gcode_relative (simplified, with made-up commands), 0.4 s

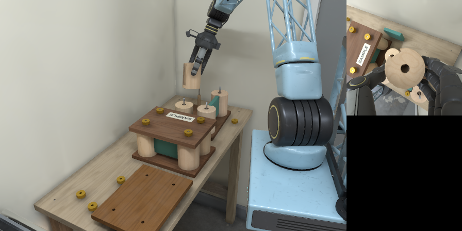R 450 -568 271, 34 24 -91, 14 -97 -20, 75, tips 0 -50 176, 30 46 178, 0 49 178, -30 32 177. Base. Camera 197 785 754, 23 -85 -47, -97 -25 -3

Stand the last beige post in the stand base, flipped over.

G91 G1 X-7.7 Y-70.9 Z-6.9 A-7.6 B-6.4 C5.5 S60.9
